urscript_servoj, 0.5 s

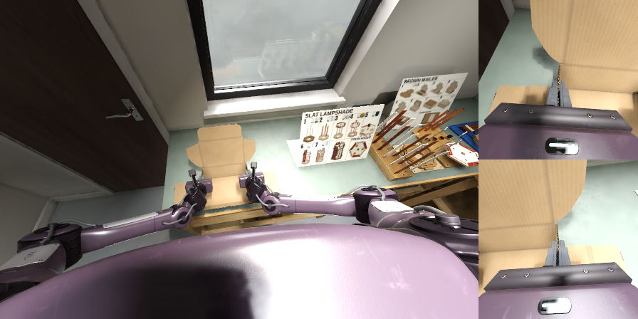R joints 26 36 -88 93 34 -50 60, 484 -105 67, 75 1 -66, 1 -100 0, 2. L joints 31 39 -93 94 33 -50 66, 484 126 67, 75 0 -66, 0 -100 1, 2. Torso joints 913. Base. Head -8 58. Camera 122 -10 789, 52 -7 -85, -14 -99 0
servoj([0.4586, 0.6252, -1.5289, 1.6158, 0.5959, -0.8769, 1.0488]) # right
rq_move(250) # right
servoj([0.5375, 0.6850, -1.6287, 1.6384, 0.5808, -0.8810, 1.1542]) # left
rq_move(250) # left
set_torso([0.913])
set_base([0.000, 0.000, 0.0000])
set_head([-0.1396, 1.0133])

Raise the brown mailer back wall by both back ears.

servoj([0.3792, 0.6393, -1.3524, 1.6486, 0.2729, -0.9444, 1.1688]) # right
rq_move(245) # right
servoj([0.4614, 0.7032, -1.4483, 1.6681, 0.2325, -0.9381, 1.2906]) # left
rq_move(245) # left
